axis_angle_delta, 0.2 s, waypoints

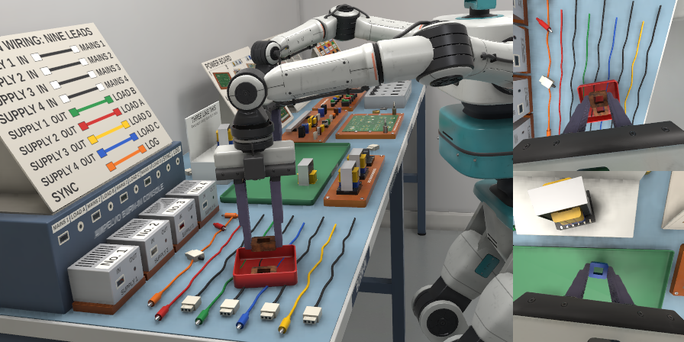R 545 -176 44, 0 0 -100, -42 -91 0, 41. L 575 427 53, -1 -1 -100, -100 5 1, 41. Base. Camera 546 1383 466, 3 -96 -29, -100 -1 -8

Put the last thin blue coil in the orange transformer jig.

right position: 0.0 0.0 0.0; rotation: 0.10 -0.04 0.99 0.5; gripper: 3.1
left position: 0.0 0.0 -0.9; rotation: 0.79 -0.46 0.40 0.4; gripper: 3.1
base: 0.0 0.0 0.0
